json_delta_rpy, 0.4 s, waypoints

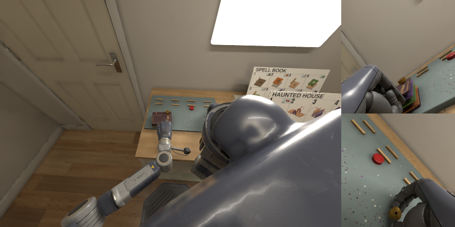R 249 -543 27, 0 0 -100, 87 -49 0, 18, tips 15 31 124, 24 64 126, 6 62 125, -10 40 61, -21 40 55. L 372 -278 52, 52 -44 -73, -56 47 -68, 0, tips 21 -44 80, 18 -47 124, 6 -43 74, -10 -40 66, -22 -39 60. Base. Head -41 52. Camera 89 -52 627, 46 -41 -79, -66 -75 0

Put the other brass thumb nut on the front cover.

{"right": {"position": {"x": 0.1, "y": -0.3, "z": 4.9}, "grip": 0.03, "thumb": {"thumb_x": 2.0, "thumb_y": 11.0, "thumb_z": -3.0}, "index": {"index_x": -1.0, "index_y": -6.8, "index_z": -2.1}, "middle": {"middle_x": -0.1, "middle_y": -3.5, "middle_z": -2.2}, "ring": {"ring_x": 0.1, "ring_y": 0.9, "ring_z": -4.5}, "little": {"little_x": -0.3, "little_y": 0.8, "little_z": -3.0}}, "left": {"position": {"x": 0.0, "y": -0.1, "z": -0.1}, "thumb": {"thumb_x": 0.0, "thumb_y": -0.1, "thumb_z": -0.1}, "index": {"index_x": -0.4, "index_y": -1.3, "index_z": 0.1}, "middle": {"middle_x": 0.3, "middle_y": 0.3, "middle_z": 0.0}, "ring": {"ring_x": 0.0, "ring_y": 0.0, "ring_z": -0.1}, "little": {"little_x": 0.2, "little_y": 0.1, "little_z": 0.6}}, "base": {"forward": 0.1, "left": 0.0, "turn_left": 0.0}, "head": {"pan": 0.1, "tilt": 0.0}}
